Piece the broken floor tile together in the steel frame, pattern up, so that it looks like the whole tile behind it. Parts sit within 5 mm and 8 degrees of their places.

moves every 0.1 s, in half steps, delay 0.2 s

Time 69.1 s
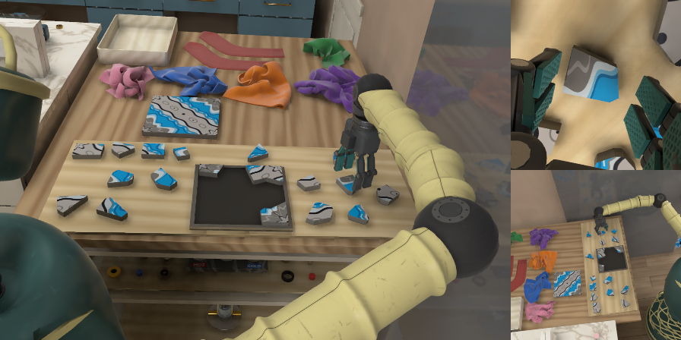C537 R575686494499600500541500409072e579620375

R500518500
hold
R500500500500500500478
R500500500
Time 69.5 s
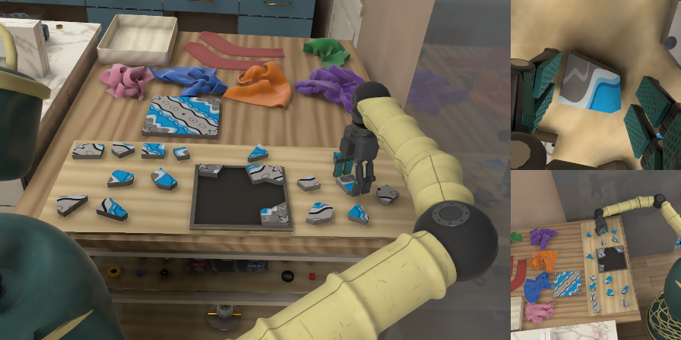C537 R575691494499600500541500409072e579622375

hold
hold
R500498500
R498482499
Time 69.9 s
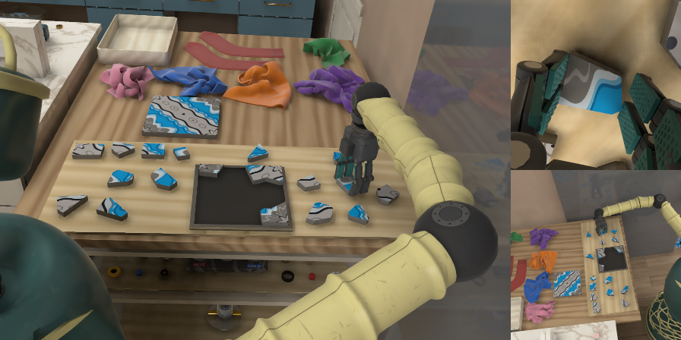C537 R575691494499600500541500409059e580622375

R496462500500498500500
R480454500500492500500
R461462499500486500500
R435480498498476499500
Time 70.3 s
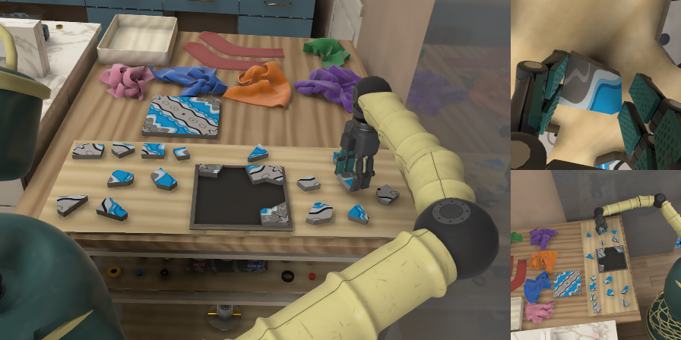C537 R574686494499600500542500409059e579621375

R409492497498466499500
R384498497500458500500
R370500494500450500500
R366500494500448500500
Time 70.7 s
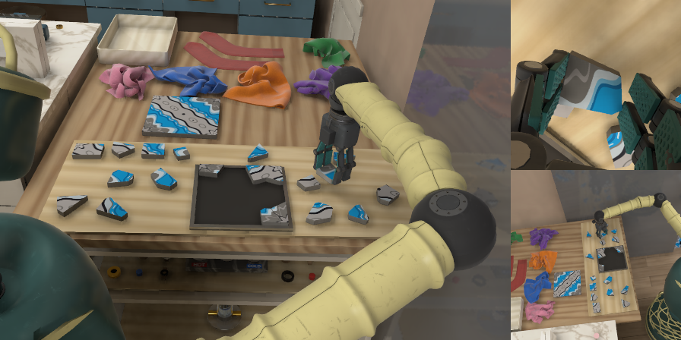C537 R558682494500600499560500420059e577617376

R365500496499450502500
R365500496499450502500
R365500496499448502500
R365500496499448502500
